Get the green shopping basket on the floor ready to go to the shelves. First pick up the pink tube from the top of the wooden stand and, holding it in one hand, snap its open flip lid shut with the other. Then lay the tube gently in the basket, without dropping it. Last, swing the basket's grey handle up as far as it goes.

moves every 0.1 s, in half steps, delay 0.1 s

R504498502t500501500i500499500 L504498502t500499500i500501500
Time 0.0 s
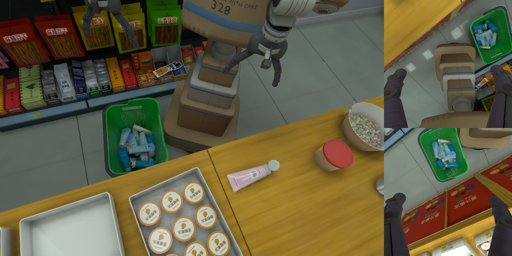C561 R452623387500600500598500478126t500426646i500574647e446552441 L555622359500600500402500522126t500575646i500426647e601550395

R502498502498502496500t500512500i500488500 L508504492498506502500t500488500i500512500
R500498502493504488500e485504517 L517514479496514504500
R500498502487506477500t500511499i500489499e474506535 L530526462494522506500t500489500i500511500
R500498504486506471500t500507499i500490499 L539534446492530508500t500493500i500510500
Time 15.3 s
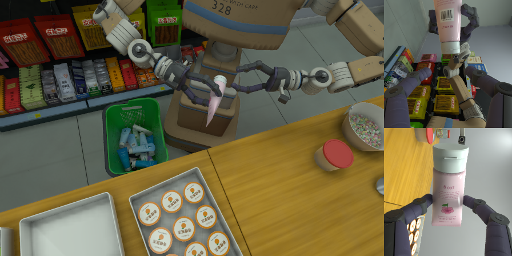C561 R525629342587515452514401495042t500470646i500529646e443635423 L547626362401511504489401505052t500535646i500466647e670614381

R439566550508498531500 L484442505486512467500
R448572559508498529500 L484444507486512467500
R450572559508498527500e465486542 L484442505484512469500
R450576561508498527500e467486546 L484442505484514469500
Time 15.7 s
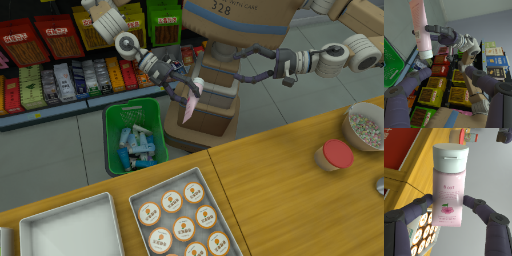C561 R512644352581536454535407490042t500470646i500529646e434631432 L544616363407534511468407517052t500535646i500466647e664596376

R450576561508498527500 L484442505484514467500
R450574561508498527500 L484444507486514467500
R450574559508498527500 L484444507486512469500
R450574559506498528500 L484442507484512469500
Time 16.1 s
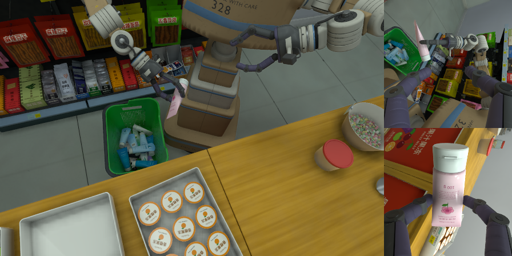C561 R501661364573553458552416485042t500470646i500529646e428629442 L541605364418555515450419530052t500535646i500466647e653578375

R452574559506498526500 L486444507484512469500
R452576561508498527500 L486444507484514469500
R452574559508498527500 L486446507484512469500
R452574559508500527500 L488452505486510473500
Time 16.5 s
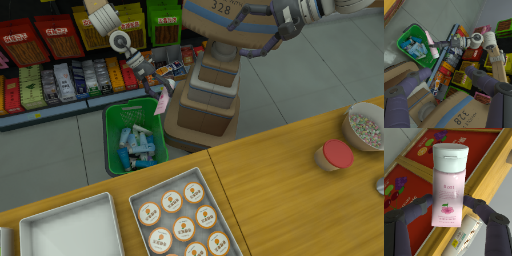C561 R490677376562568462567428482042t500470646i500529646e424627451 L537594364434574515438435544052t500535646i500466647e637560381

R452576559508500529500 L490462505489508479500
R454574557506498526500 L496478504495504490500
R454576559506498526500
R452574559508500529500
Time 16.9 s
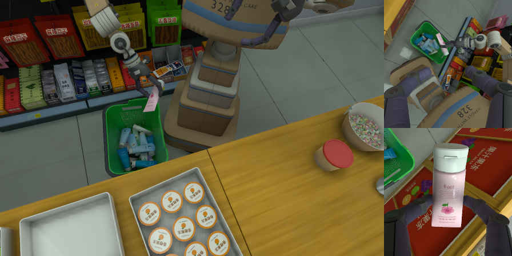C561 R479694388549580466580443479042t500470646i500529646e422627459 L535588365444582513432446550052t500535646i500466647e622548390

R452572557508500529500
R450576559508498529500
R452574559506498526500
R452576561506500526500
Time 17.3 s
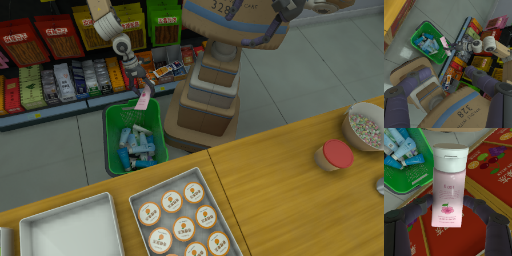C561 R469711400532590471589461478042t500470646i500529646e421627464 L536588365444582513432446550052t500535646i500466647e622548390

R452576559508500527500
R454574557508498527500
R454574557506498526500t500512497i500483495
R452576561506500528500
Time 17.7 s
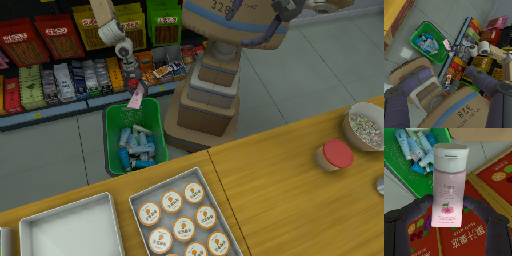C561 R458728412515596476595479477042t500470646i500529646e422630469 L536588365444582513432446550052t500535646i500466647e622548390

R454572559506500526500e510524507
R461562550507500524500
R470548536505500518500
R485524523503500510500
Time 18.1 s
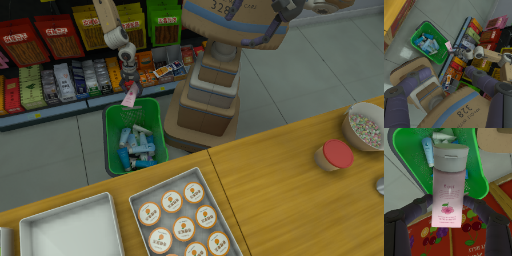C561 R448743423498598480597497477041t500470646i500529646e424635471 L536588365444582513432446550052t500535646i500466647e622549390

R497506510
hold
hold
hold
hold
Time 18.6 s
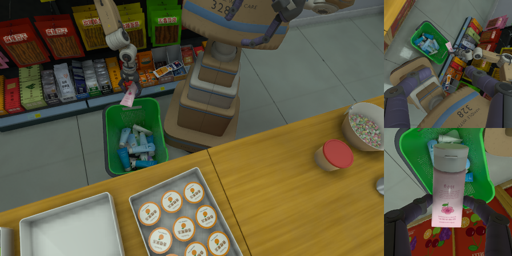C561 R447745425495598481597500477041t500470646i500529646e425636471 L536588365444582513432446550052t500535646i500466647e622549390

R502494498
R504494498
hold
R502496500
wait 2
R502498500 L504500502
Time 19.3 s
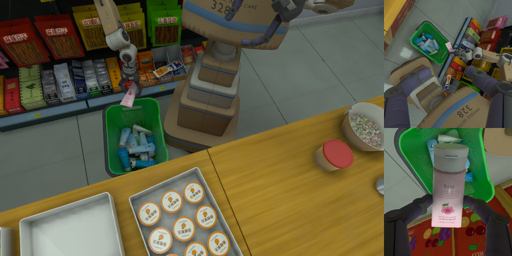C561 R447745425495598481597500477041t500470646i500529646e425636471 L536588365444582513432446550052t500535646i500466647e622549390

R502502502 L504504502
R502510502e502516502 L504512500e496512500
R502518502e500526504 L502520500e496520502
R502524502e500532504 L502526502e496528502
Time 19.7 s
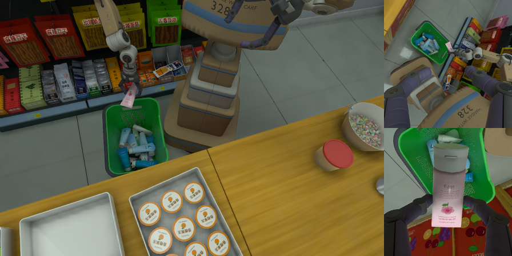C561 R447747425495598481597500477041t500470646i500529646e425638471 L536590365444582513432446550052t500535646i500466647e622550390

R500528502e500536502 L504530502e498534498
R502538502e500544502 L504538502e498542496
R502544502e502548500 L504546502e498546496
R502548502e502552500 L502552502e500548492
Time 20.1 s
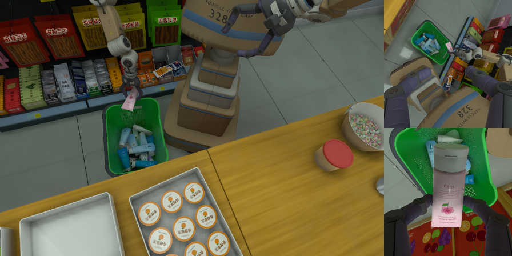C561 R447755425495598481597500477041t500470646i500529646e425646472 L536598365444582513432446550052t500535646i500466647e623557390

R500550502e504554500 L502552502e503548490
R502544500e502548500 L504546502e500544494
R502540500e500546498 L504542502e498544496
R502544502e500548498 L504546502e498546494
